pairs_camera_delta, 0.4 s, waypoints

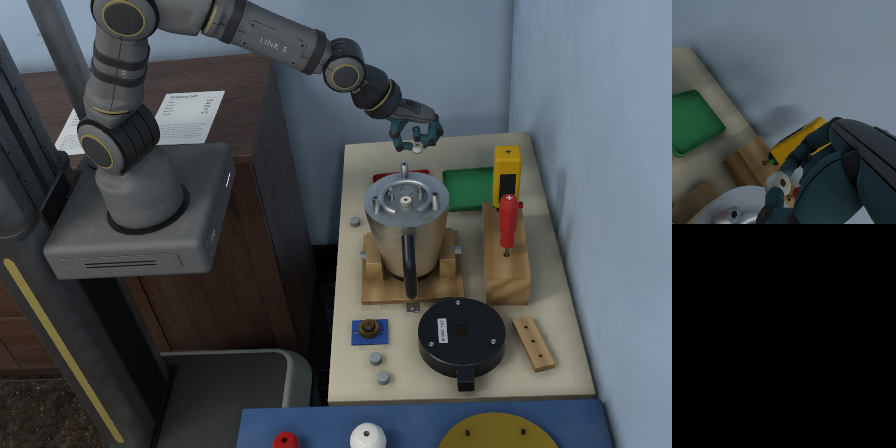R 138 -124 1186, 13 73 67, 99 -17 -1, 6, tips 15 25 90, 15 50 92, 6 37 53. Base. Camera 952, -13 -73 -67

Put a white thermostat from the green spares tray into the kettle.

position x=-23 y=+44 z=-5 rotation rx=+0.0 ry=-0.5 rz=+0.0 grip=-6 thumb thumb_x=+0 thumb_y=+7 thumb_z=-3 index index_x=+2 index_y=-9 index_z=-5 middle middle_x=+0 middle_y=+1 middle_z=-1 | base forward=+0 left=+0 turn_left=+0.0
